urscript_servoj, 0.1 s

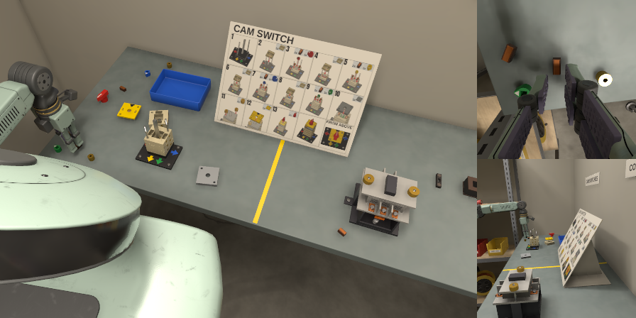R joints -92 100 85 100 79 90 10, 620 333 42, 5 -2 -100, -31 -95 0, 20. Torso joints 581. Base. Camera 24 -224 885, 59 7 -80, 16 -99 2
servoj([-1.6105, 1.7432, 1.4907, 1.7448, 1.3779, 1.5668, 0.1691])
rq_move(213)
set_torso([0.581])
set_base([0.000, 0.000, 0.0000])

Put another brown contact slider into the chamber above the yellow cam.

servoj([-1.6086, 1.7314, 1.5057, 1.7500, 1.3922, 1.5541, 0.1659])
